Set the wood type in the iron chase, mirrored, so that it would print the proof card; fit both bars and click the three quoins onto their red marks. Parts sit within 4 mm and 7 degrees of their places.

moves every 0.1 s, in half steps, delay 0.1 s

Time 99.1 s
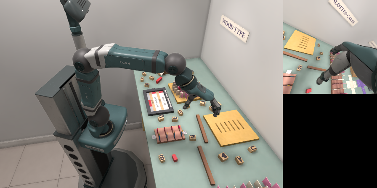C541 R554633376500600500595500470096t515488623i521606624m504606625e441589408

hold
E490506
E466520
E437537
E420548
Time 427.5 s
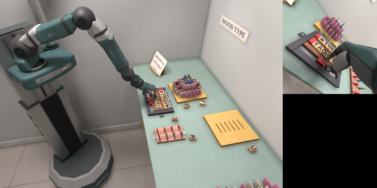C541 R507692461506599492599495513013t515528624i515567625m507544571e435563456

R554486567513504500500m499500502
R557492575513504500500i500499500m500500502
R553496576513504497500
R546498571513502497500m500500501
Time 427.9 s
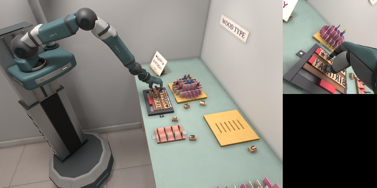C541 R519689476507600502599493510012t515528624i515566625m506544574e435566462

R534498555509502498500
R522498537506502498500
R508500519
R502500506502500499500
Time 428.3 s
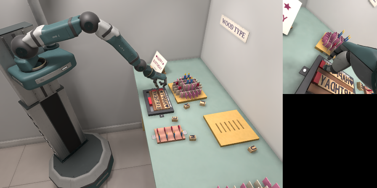C541 R525689486508599507599492508012t515528624i515566626m506544574e436572467

hold
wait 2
Rt515506500i499511501m500499504
Rt538523492i501539497m499509530
Rt548542477i505560485m497551551
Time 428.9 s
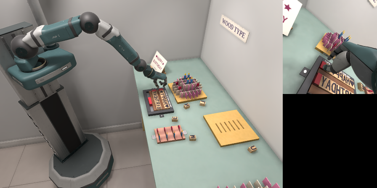C541 R525689487508599508599491508012t519529625i515569626m506543575e436572468

Rt534554462i507557475m498596530
Rt503556456i509535478m500594498
Rt491536471i507516487
Rt493515487i505507493m501522485
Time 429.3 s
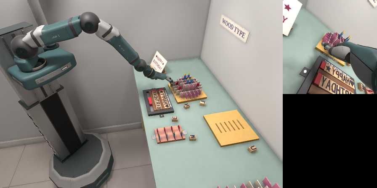C541 R525689487508599508599492508030t570586588i522635605m504626622e436572468

Rt501498502i499493507m500501498
Rt498485510i491463524m499464517
Rt487472514i490429527m500415505
Rt474462507i495423514m501408469
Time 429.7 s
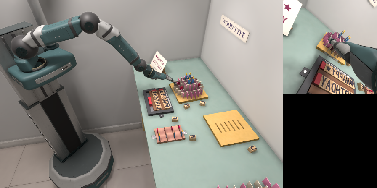C541 R525689487508599508599491508022t561596581i522628612m504637615e436572468

Rt466458496i500449502m502439453
Rt475470491i502473496m501480466
Ri501491498
Rt495496497i500494498m501499494
